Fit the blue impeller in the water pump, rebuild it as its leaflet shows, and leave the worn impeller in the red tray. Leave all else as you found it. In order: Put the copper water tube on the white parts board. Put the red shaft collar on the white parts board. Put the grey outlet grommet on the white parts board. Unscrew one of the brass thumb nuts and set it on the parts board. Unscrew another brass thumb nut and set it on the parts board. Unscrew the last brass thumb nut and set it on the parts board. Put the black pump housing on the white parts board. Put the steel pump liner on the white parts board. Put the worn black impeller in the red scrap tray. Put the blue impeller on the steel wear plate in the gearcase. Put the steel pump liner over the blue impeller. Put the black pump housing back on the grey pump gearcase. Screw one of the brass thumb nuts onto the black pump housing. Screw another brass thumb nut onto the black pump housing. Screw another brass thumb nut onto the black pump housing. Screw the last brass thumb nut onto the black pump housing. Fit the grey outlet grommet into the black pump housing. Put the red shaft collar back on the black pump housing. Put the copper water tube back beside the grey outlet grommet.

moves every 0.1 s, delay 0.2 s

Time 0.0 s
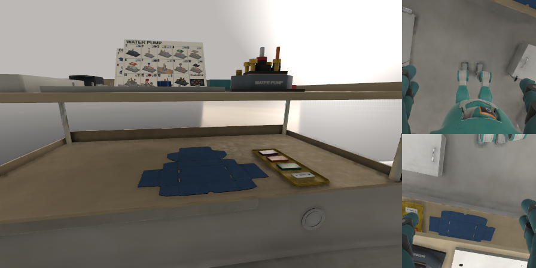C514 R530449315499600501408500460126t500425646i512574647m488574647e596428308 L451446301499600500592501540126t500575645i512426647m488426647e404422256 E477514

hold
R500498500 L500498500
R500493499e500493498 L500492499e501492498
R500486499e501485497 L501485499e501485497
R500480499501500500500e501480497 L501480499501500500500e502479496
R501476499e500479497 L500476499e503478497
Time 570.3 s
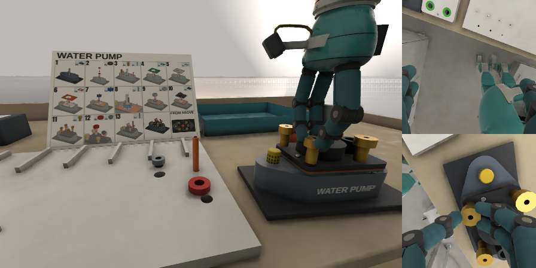C518 R539518306500600500514500599015t500483645i512515646m488516646e614463298 L410448244500600499588501548126t500575645i512426647m488426647e389423181 E471518

R501500500499468500500t500498500i500502500m500502500
R501500500499455501500t500498500
R501500500500447501500
R501500500500443500500i500500499
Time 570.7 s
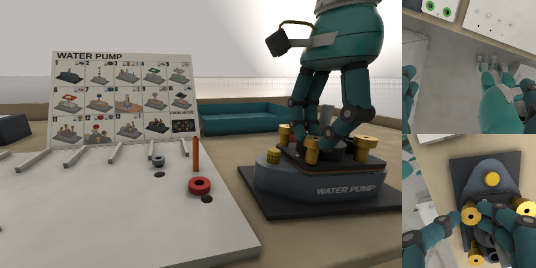C518 R539518306500600500479500598021t500481645i512518647m488519647e614464298 L410448244500600499588501548126t500575645i512426647m488426647e389423181 E471518

R500500501500442500500
R500500501499442500500
R501500501499441500500m500500499
R500500501500442501500
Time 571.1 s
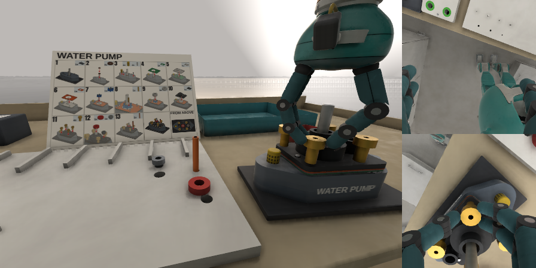C518 R540517306500600500412500548021t500480645i512519646m488519647e614465298 L410448244500600499588501548126t500575645i512426647m488426647e389423181 E471518

R500500501500446501500
R500500500500466500500
hold
R500500500500498500500
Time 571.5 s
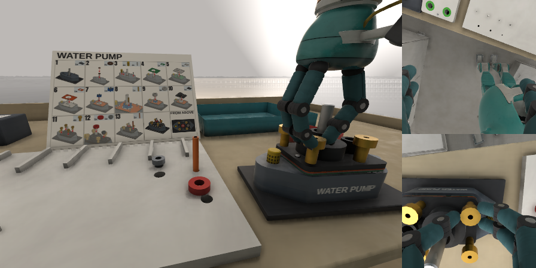C518 R540517306500600500403499475021t500480645i512519646m488519646e614466298 L410448244500600499588501548126t500575645i512426647m488426647e389423181 E471518

hold
hold
R500500501500501500500t500503501i500498501m500498501
R500500501500502499500i500497501m500497501
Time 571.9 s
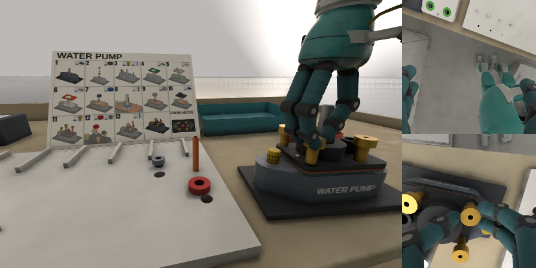C518 R540517306500600500407500464022t500480645i512519646m488519646e614466298 L410448244500600499588501548126t500575645i512426647m488426647e389423181 E471518

R500500500500503499500t500503500i500501500m500496500
R500501500500506500500t500504498i500497499m500498499
R500501500500516500500t500510495i500493497m500494497
R500500499500529500500t500511495i500491497m500493497
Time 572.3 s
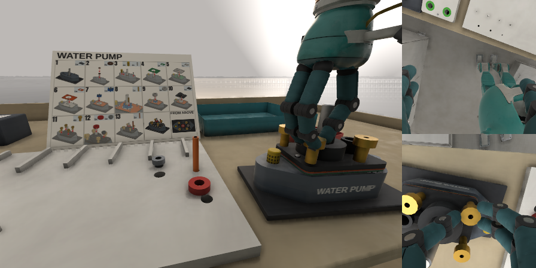C518 R540518307500600500405500469019t500482646i512518646m488517647e614467298 L410448244500600499588501548126t500575645i512426647m488426647e389423181 E471518

R500500499501543500500t500511496i500491497m500492497
R500500499501553500500
R499499499500557500500t500512495i500490497m500492497
R499499499500558500500t500513495i500489497m500490497
